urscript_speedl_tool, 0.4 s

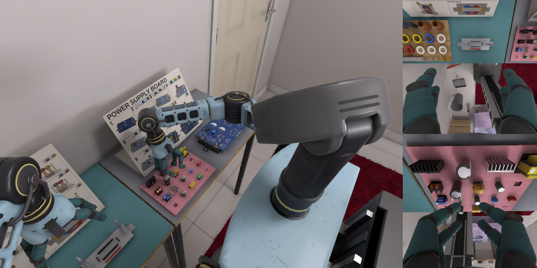R -95 717 485, 34 91 -25, 60 0 80, 30, tips 18 -23 131, 19 23 131, -19 23 131, -19 -22 131. L -270 496 163, 0 100 0, 61 0 79, 112, tips 19 66 131, 19 -66 131, -19 -66 131, -19 66 131. Base. Camera 814, 1 73 68, 100 -2 0

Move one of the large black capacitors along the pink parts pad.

speedl(in_tool([0.010, -0.043, 0.019, 0.00, 0.00, 0.00]), a=5) # right
rq_move(187) # right
set_thumb([0.000, 0.000, 0.000]) # right
set_index([0.000, 0.000, 0.000]) # right
set_middle([0.000, 0.000, 0.000]) # right
set_ring([0.000, 0.000, 0.000]) # right
speedl(in_tool([0.000, 0.000, 0.000, 0.00, 0.00, 0.00]), a=5) # left
rq_move(0) # left
set_thumb([0.000, 0.000, 0.000]) # left
set_index([0.000, 0.000, 0.000]) # left
set_middle([0.000, 0.000, 0.000]) # left
set_ring([0.000, 0.000, 0.000]) # left
set_base([0.000, 0.000, 0.000])
